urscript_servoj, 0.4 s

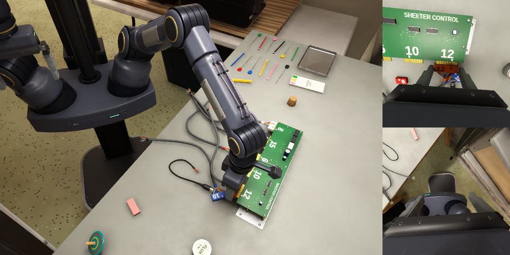R joints -56 3 -16 99 -14 91 41, 307 -95 334, 0 0 -100, 0 -100 0, 110. L joints 6 52 -15 62 -8 62 28, 598 355 42, 0 0 -100, 64 -77 0, 61. Torso joints 528. Camera 911 113 739, -62 21 -76, 32 95 0
servoj([-0.9821, 0.0588, -0.2824, 1.7248, -0.2482, 1.5913, 0.7234]) # right
rq_move(0) # right
servoj([0.1077, 0.9151, -0.2683, 1.0735, -0.1442, 1.0799, 0.4914]) # left
rq_move(113) # left
set_torso([0.528])

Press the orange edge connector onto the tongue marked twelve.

servoj([-0.9816, 0.0599, -0.2826, 1.7239, -0.2480, 1.5912, 0.7229]) # right
servoj([0.0689, 0.8637, -0.2842, 1.1947, -0.1626, 0.9980, 0.5261]) # left
